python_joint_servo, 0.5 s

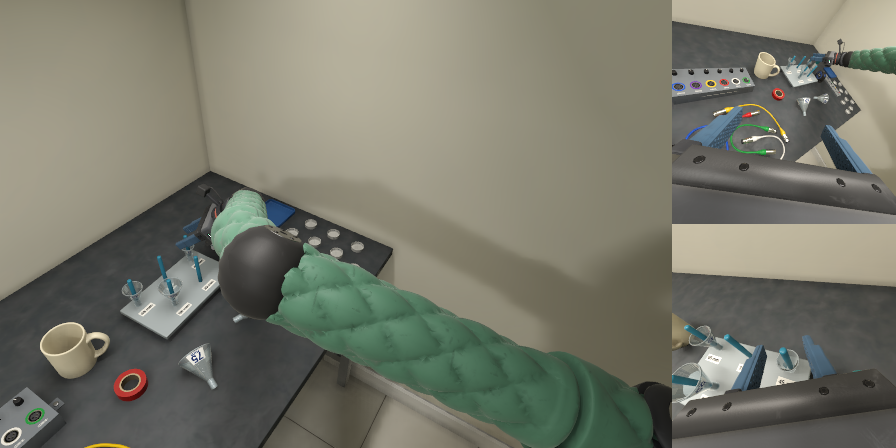R joints 108 -7 128 80 -54 -65 70, 1016 -513 110, 78 27 -57, 33 -94 1, 51. L joints 49 33 -23 117 -105 79 14, 774 119 289, 42 -75 -52, -74 -61 29, 110. Torso joints 573. Camera 431 100 837, 21 -74 -64, -94 -34 8
right.servo_j([1.886, -0.126, 2.230, 1.399, -0.941, -1.135, 1.216])
right.gripper.move(0.051)
left.servo_j([0.847, 0.580, -0.395, 2.037, -1.834, 1.379, 0.242])
left.gripper.move(0.110)
torso.move(0.573)

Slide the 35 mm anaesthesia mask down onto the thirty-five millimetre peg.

right.servo_j([1.808, -0.141, 2.190, 1.383, -0.864, -1.160, 1.212])
